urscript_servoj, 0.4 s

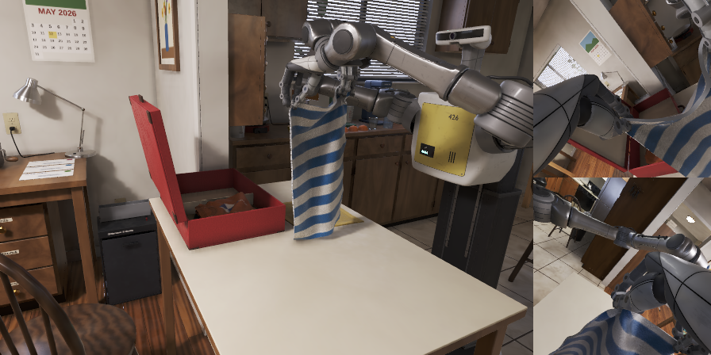R joints 90 59 -41 111 128 -65 -14, 506 -19 460, -2 28 -96, -8 96 28, 0, tips 18 45 135, 27 55 136, 2 52 136, -11 49 131. L joints 89 51 -50 94 107 -53 -11, 691 7 434, 17 -36 -92, -25 88 -40, 0, tips 17 -43 135, 27 -55 136, 4 -53 135, -11 -52 132. Torso joints 652. Base. Camera 1116 864 522, -36 -88 -30, -93 37 3
servoj([1.5741, 1.0258, -0.7233, 1.9421, 2.2292, -1.1402, -0.2383]) # right
rq_move(255) # right
set_thumb([0.018, 0.045, 0.135]) # right
set_index([0.027, 0.055, 0.136]) # right
set_middle([0.002, 0.052, 0.136]) # right
set_ring([-0.011, 0.049, 0.131]) # right
servoj([1.5501, 0.8949, -0.8803, 1.6366, 1.8742, -0.9316, -0.1913]) # left
rq_move(255) # left
set_thumb([0.017, -0.043, 0.135]) # left
set_index([0.027, -0.055, 0.136]) # left
set_middle([0.004, -0.053, 0.135]) # left
set_ring([-0.011, -0.052, 0.132]) # left
set_torso([0.652])
set_base([0.000, 0.000, 0.0000])

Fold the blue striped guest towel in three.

servoj([1.5850, 1.0036, -0.7292, 1.9282, 2.2330, -1.1604, -0.2441]) # right
set_thumb([0.021, 0.080, 0.118]) # right
set_index([0.021, 0.036, 0.127]) # right
set_middle([0.005, 0.042, 0.130]) # right
set_ring([-0.011, 0.051, 0.132]) # right
servoj([1.5819, 0.8847, -0.8629, 1.6159, 1.8650, -0.9849, -0.3157]) # left
set_thumb([0.021, -0.075, 0.119]) # left
set_index([0.020, -0.034, 0.126]) # left
set_middle([0.006, -0.044, 0.129]) # left
set_base([0.000, 0.000, 0.0002])
